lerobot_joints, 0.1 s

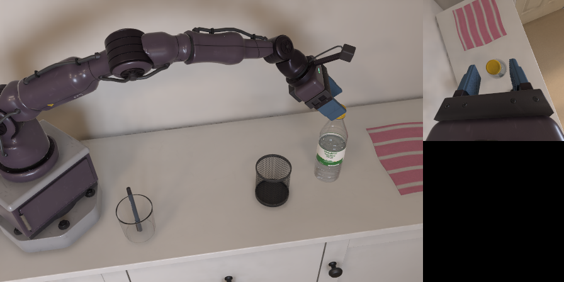R joints -29 60 40 61 106 -37 56, 468 472 1033, 58 38 -72, 55 -84 0, 58. Camera 740 -250 1646, -47 54 -70, 79 61 -5
{"j1.pos": -28.9, "j2.pos": 60.1, "j3.pos": 39.8, "j4.pos": 61.1, "j5.pos": 105.9, "j6.pos": -37.1, "j7.pos": 56.3, "grip.pos": 61}

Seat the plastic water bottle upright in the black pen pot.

{"j1.pos": -30.2, "j2.pos": 64.1, "j3.pos": 39.4, "j4.pos": 56.5, "j5.pos": 105.5, "j6.pos": -36.6, "j7.pos": 54.8, "grip.pos": 61}
